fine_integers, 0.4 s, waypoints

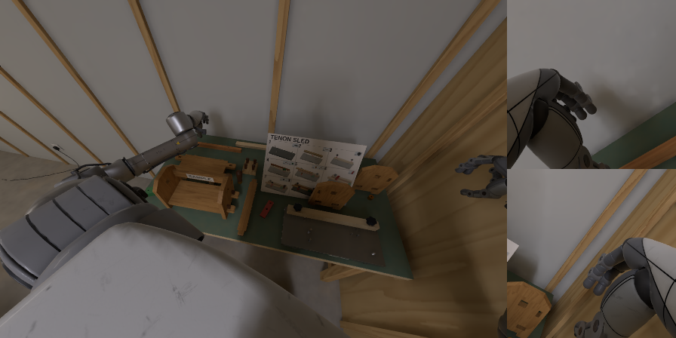R 651 -298 1203, 39 10 -91, 88 24 40, 43, tips 14 21 134, 26 81 135, 7 81 135, -11 43 71. L 574 651 1025, 27 22 -94, -86 -37 -34, 68, tips 12 -9 134, 25 -92 135, 6 -93 135, -11 -93 131. Base. Head 33 51. Camera 118 43 1582, 52 34 -78, 55 -84 0
65123,-29829,120287,17261,22653,4761,4333,1377,2115,13380,2585,8077,13550,700,8060,13514,-1103,4345,7124,57368,65068,102495,-23484,15185,-1542,6781,1170,-854,13391,2451,-9174,13529,645,-9336,13523,-1107,-9346,13138,0,0,0,5771,8947

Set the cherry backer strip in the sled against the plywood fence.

65119,-29880,120268,17269,22660,4781,4324,1373,2083,13457,2595,8114,13548,688,8078,13543,-1102,4351,7066,60263,66837,97331,-24278,16150,-1763,5366,1292,-1489,13391,2450,-8375,13531,645,-8580,13524,-1104,-8524,13137,1,-18,-12,5765,8945
